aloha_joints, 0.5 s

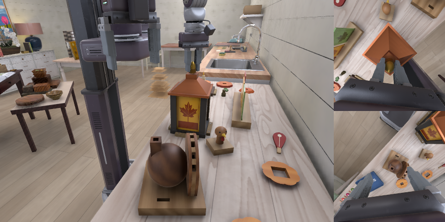R joints 70 9 18 113 -1 39 -22, 170 -500 336, -1 0 -100, 74 67 -1, 94. L joints -58 40 20 74 0 47 167, 312 -215 256, -1 1 -100, -95 -32 0, 26. Torso joints 817. Base. Camera 275 -907 406, -8 90 -43, 100 8 -3
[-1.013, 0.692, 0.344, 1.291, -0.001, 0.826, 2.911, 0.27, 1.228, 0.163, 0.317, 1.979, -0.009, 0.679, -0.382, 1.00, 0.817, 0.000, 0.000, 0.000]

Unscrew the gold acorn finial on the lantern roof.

[-1.013, 0.693, 0.342, 1.288, -0.001, 0.828, 2.899, 0.43, 1.227, 0.163, 0.318, 1.980, -0.010, 0.677, -0.380, 1.00, 0.818, 0.000, 0.000, 0.000]
